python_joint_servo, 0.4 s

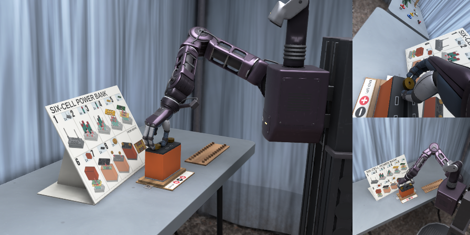R joints 118 21 -124 118 63 -39 74, 456 40 125, 0 0 -100, 78 63 0, 29, tips 13 19 104, 20 60 105, 5 60 106, -8 34 55, -18 33 48. Torso joints 576. Base. Camera 356 1251 505, 4 -97 -23, -100 -4 3
arm.servo_j([2.064, 0.371, -2.168, 2.059, 1.096, -0.684, 1.295])
arm.gripper.move(0.029)
arm.move_thumb(0.013, 0.019, 0.104)
arm.move_index(0.020, 0.060, 0.105)
arm.move_middle(0.005, 0.060, 0.106)
arm.move_ring(-0.008, 0.034, 0.055)
arm.move_little(-0.018, 0.033, 0.048)
torso.move(0.576)
base.move(0.000, 0.000, 0.000)

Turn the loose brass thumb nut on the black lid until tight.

arm.servo_j([2.084, 0.386, -2.211, 2.020, 1.214, -0.531, 1.030])
arm.gripper.move(0.020)
arm.move_thumb(0.013, 0.026, 0.105)
arm.move_index(0.020, 0.059, 0.105)
arm.move_middle(0.005, 0.058, 0.105)
arm.move_little(-0.017, 0.032, 0.050)
